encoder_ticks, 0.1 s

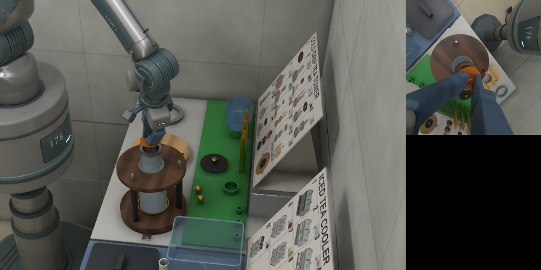R joints 10 29 107 10 59 -64, 493 -46 268, -21 20 -96, -70 65 29, 11. Torso joints 238. Base. Camera 1069 -1076 1213, -30 72 -63, 92 40 2
2166,2381,3262,2166,2716,1319,11,238,0,0,2048

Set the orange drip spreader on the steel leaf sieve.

2166,2381,3264,2163,2715,1320,9,238,0,0,2048
